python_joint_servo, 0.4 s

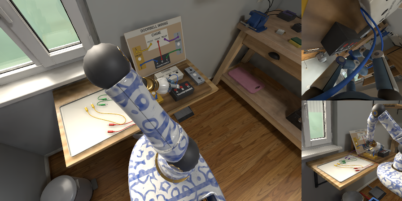R joints -42 38 -41 131 -62 42 131, 412 -179 940, 6 -86 -51, 34 -46 82, 18, tips 0 28 102, 9 6 138, -12 2 138. Torso joints 528. Base. Camera 6 126 1540, 51 -19 -84, -35 -94 0
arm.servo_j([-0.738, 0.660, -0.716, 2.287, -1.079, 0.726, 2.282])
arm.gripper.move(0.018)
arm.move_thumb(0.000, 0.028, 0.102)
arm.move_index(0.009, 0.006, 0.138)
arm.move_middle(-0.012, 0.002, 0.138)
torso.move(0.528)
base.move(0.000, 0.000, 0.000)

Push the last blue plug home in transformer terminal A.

arm.servo_j([-0.729, 0.682, -0.722, 2.295, -1.099, 0.698, 2.307])
arm.gripper.move(0.003)
arm.move_index(-0.005, 0.004, 0.130)
arm.move_middle(0.002, 0.001, 0.131)
